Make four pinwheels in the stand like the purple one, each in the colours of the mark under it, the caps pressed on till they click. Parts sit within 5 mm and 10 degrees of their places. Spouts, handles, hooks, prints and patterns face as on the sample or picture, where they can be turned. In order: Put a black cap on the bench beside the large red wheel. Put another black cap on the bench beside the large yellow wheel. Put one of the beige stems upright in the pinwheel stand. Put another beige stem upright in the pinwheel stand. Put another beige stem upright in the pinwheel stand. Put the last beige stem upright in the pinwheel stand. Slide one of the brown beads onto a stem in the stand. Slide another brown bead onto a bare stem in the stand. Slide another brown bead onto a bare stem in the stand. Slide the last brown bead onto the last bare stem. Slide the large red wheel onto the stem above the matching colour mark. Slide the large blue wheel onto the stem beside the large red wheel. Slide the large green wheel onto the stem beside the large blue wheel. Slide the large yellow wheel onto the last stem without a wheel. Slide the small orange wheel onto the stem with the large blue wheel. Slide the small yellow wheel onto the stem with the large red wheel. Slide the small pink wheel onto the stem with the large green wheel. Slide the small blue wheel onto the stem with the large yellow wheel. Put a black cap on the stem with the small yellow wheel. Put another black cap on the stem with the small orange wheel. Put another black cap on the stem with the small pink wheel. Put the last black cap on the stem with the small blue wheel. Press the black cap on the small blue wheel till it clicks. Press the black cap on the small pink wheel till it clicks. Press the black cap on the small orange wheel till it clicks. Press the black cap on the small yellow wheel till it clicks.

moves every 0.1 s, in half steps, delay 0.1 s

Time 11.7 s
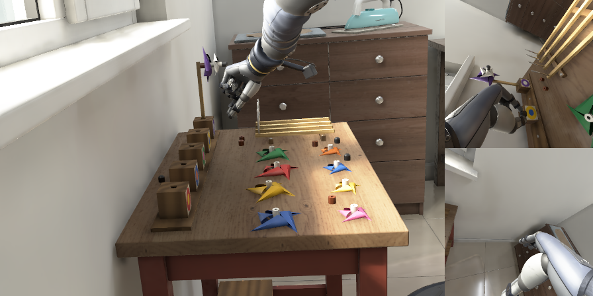C517 R586500659500600500424500565096t515488623i521606624m504606625r487607622l472604602e673490664 L503570560447585500516511402001t514465625i516440626m507456567r490459560l479460554e532501461

L502536432t500493498i501507498
L486542426
L483542426m500500501r499500501l500500501
L484542432
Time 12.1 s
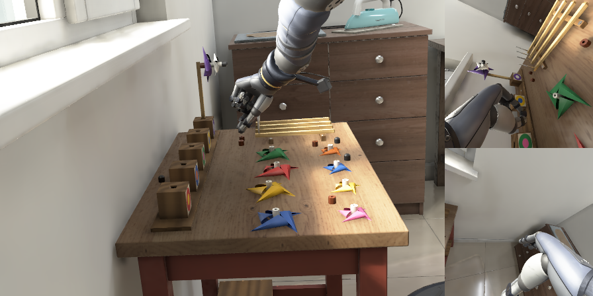C517 R586500659500600500424500565096t515488623i521606624m504606625r487607622l472604602e673490664 L506577546447585500516511402002t514465625i516440626m507456567r490459560l479460554e537499451

L486544442
L491546461e505502494
L495544481
L498536493
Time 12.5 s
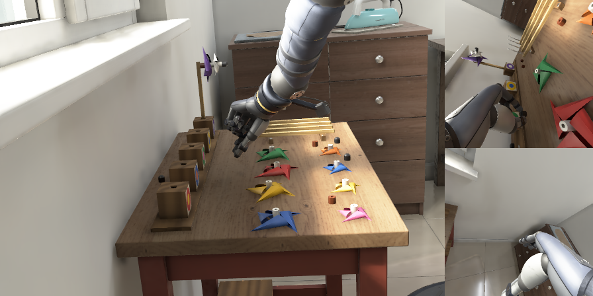C517 R587500659500600500424500565096t515488623i521606624m504606625r487607622l472604602e673490664 L503587533447585500516511402002t514465625i516440626m507456568r490459560l478460555e540498447

L501530498
L500516500
hold
hold
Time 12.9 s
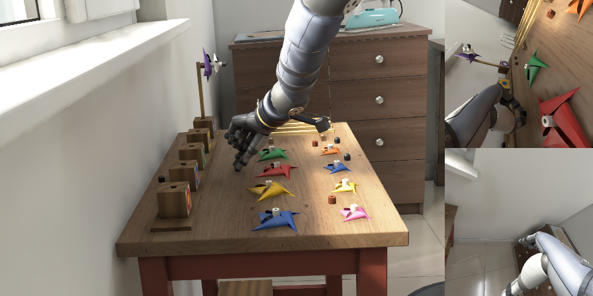C517 R586500659500600500424500565096t515488623i521606624m504606625r487607622l472604602e673490664 L502593532447585500516511402001t514465625i516440626m507456568r490459560l478460555e540501448

hold
Lt501497499i501504499
Lt501500500i500500501
Lt500501500i500498500
Lt500503500i499497499
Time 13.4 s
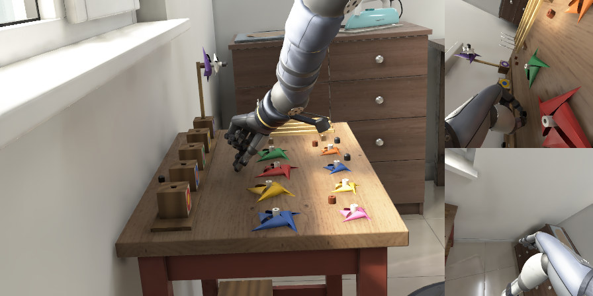C517 R587500659500600500424500565096t515488623i521606624m504606625r487607622l472604602e673490664 L503593532447585500516511402003t514466625i516439627m507456568r490459560l478460555e540501448

Lt500504500i499497499
Lt500507499i499494499m500500502r500500501l500500501
Lt501506500i500497500r500500502l500501502
Lt502505499m500500502l501502503
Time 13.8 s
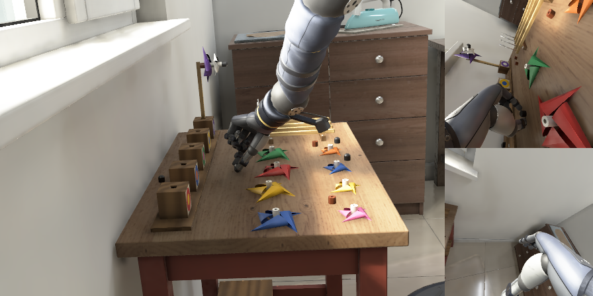C517 R587500659500600500424500565096t515488623i521606624m504606625r487607622l472604602e673490664 L503593532447585500516510402009t513470625i515435626m507456569r490459561l478460555e540501448

Li500501500m500500502r500500502l501501503
Lm500500502r500500502
Lt502500500m500500502r500500502
Lm500500502r500500502l500500501
L500490500t502499501
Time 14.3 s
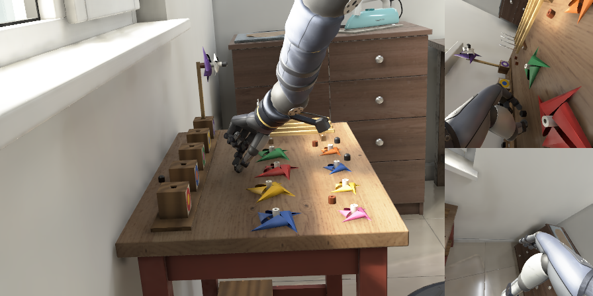C517 R587500659500600500424500565096t515488623i521606624m504606625r487607622l472604602e673490664 L502593532447585500516510402012t514473624i515435626m507456572r490459564l479461559e540501448

L500474500m499500502r500501501
L500460500t500498501
L500452500r500501501
L500456500t499499500
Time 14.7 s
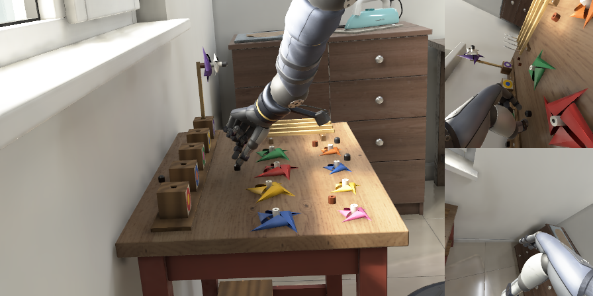C517 R586500659500600500424500565096t515488623i521606624m504606625r487607622l472604602e673490664 L502588532447585500516510402011t516472625i515435626m506456574r490460566l478461559e540498447

L498466499
L500480500
hold
hold
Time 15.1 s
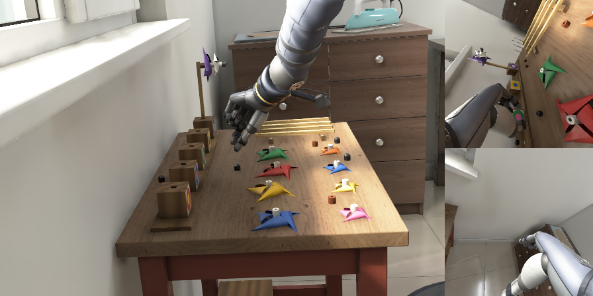C517 R587500659500600500424500565096t515488623i521606624m504606625r487607622l472604602e673490664 L503581532447585500516510402010t515471625i515435626m506456574r490460566l478461559e541494444

hold
L506492492499494502500
L513484485497484500500
L518478478494476501500
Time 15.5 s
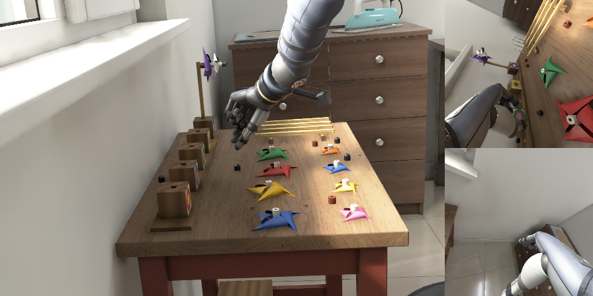C517 R586500659500600500424500565096t515488623i521606624m504606625r487607622l472604602e673490664 L503579531447585498520510402010t515471625i515435626m506456574r490460566l478461559e541494444

L522474474493470499500
L521474471493468499500
L519478471492468501500
L514484470492468501500
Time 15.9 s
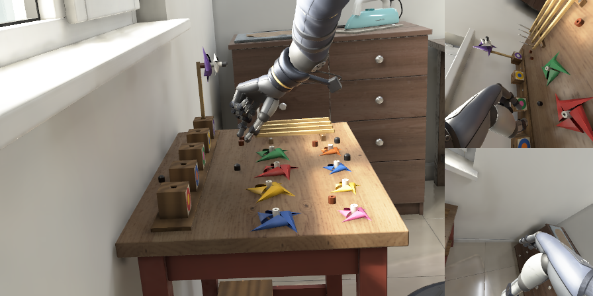C517 R587500659500600500424500565096t515488623i521606624m504606625r487607622l472604602e673490664 L508574525449584482541505409010t515471625i515435626m506456574r490460566l478461559e542491442

L510490472493468499500
L499504479493472499500
L487518487494476501500
L481522495497484500500
